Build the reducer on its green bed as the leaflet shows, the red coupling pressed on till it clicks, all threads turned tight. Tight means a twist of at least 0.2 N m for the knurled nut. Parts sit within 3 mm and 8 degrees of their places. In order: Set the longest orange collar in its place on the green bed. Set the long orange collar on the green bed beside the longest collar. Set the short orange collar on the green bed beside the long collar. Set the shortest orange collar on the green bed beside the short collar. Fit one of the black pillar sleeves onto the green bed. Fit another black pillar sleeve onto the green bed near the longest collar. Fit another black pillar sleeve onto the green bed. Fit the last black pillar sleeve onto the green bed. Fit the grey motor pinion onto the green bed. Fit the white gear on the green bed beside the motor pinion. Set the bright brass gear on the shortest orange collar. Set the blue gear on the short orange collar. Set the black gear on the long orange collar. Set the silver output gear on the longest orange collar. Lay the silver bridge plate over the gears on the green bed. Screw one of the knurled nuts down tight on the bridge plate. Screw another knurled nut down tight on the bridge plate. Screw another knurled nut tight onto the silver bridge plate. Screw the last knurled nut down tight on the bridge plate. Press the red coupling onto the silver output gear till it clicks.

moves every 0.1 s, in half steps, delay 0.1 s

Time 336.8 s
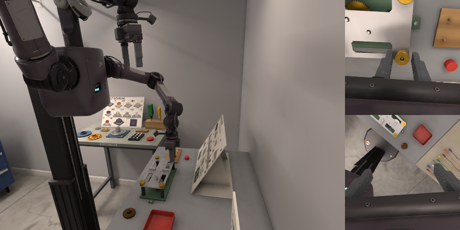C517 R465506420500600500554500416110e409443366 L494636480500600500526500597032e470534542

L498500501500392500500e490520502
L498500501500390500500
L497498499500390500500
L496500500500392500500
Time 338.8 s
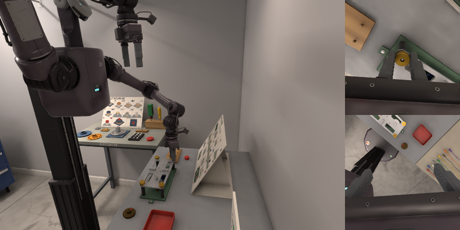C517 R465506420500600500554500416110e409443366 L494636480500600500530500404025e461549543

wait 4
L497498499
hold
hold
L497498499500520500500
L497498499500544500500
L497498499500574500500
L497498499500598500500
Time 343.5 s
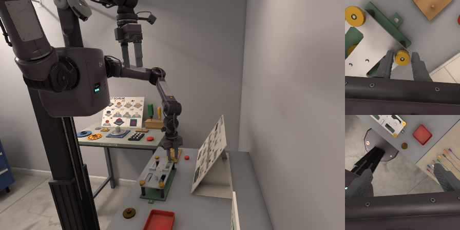C517 R465506420500600500554500416110e409443366 L493636479500600500584500554032e473527539

L497500499502390499500
L497498499500392500500
L498498501500392500500
L498500501500390500500
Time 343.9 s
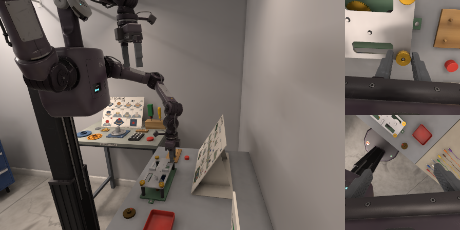C517 R465506420500600500554500416110e409443366 L493636479500600500516500599032e470534541

L498500501500390500500
L498498501502392499500
L497498499502392499500e490518497
L497500499500390500500
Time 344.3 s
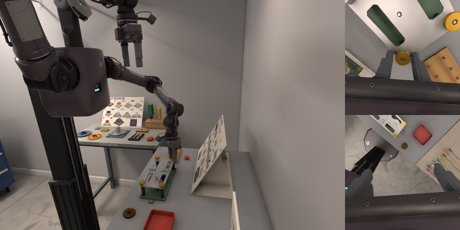C517 R465506420500600500554500416110e409443366 L494636480500600500437500578032e467540543

L498500501500390500500
L498498501502392499500
L496498501502392499500
L497498499500390500500e497506499
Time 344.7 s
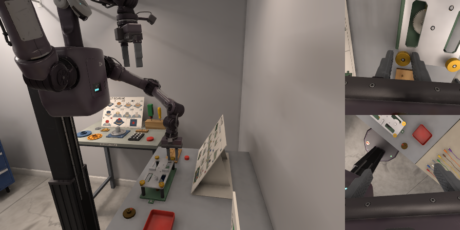C517 R465506420500600500554500416110e410443366 L494636480500600500400500506032e463545543

L497500499500390500500
L497498499500392500500e503496497
L497498499500392500500
L500498500500390500500e504496499
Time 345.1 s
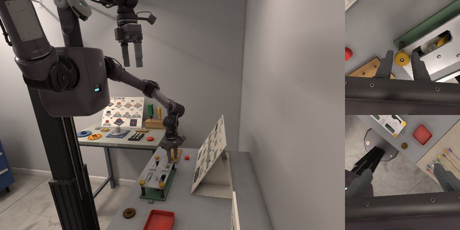C517 R465506420500600500554500416110e409443366 L493636479500600500429500430032e463546543

L496500501500390500500
L498498501502396499487e495510498
L496500501500416500500
L498498501500442500500
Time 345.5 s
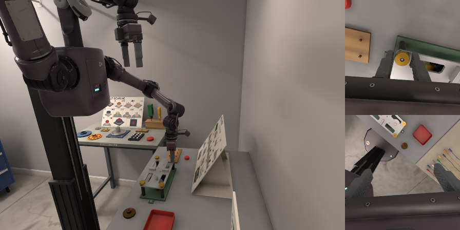C517 R465506420500600500554500416110e409443366 L493636479500600500503500400032e462547543

L498498501500472500500
L497498499500492500500
hold
hold
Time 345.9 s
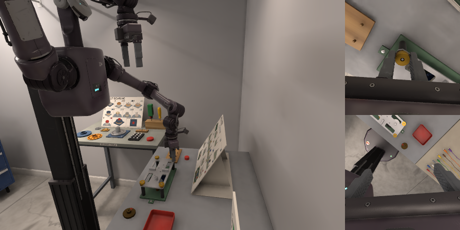C517 R465506420500600500554500416110e409443366 L493636480500600500529500404024e461549543

L497500499500500500494
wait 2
L497500499500516500490
L497500499500538500500
L497500499500568500500
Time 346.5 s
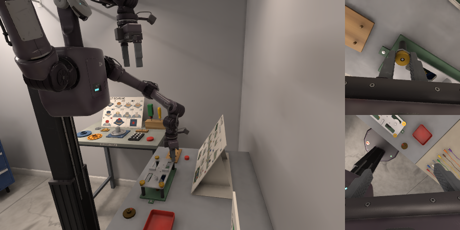C517 R465506420500600500554500416110e410443366 L493636480500600500521500402024e461548543

L497500499500596500500
L497500499500608500500e517474500
L497500499500608500500
L497500499498608501500
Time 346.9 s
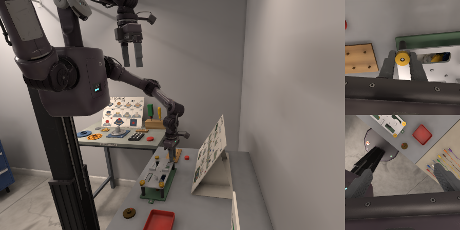C517 R465506420500600500554500416110e410443366 L493636480500600500451500413024e464545543

L497500499498610501500
L497500499498610501500
L497500499498610501500e519472493
L497500499500610500500
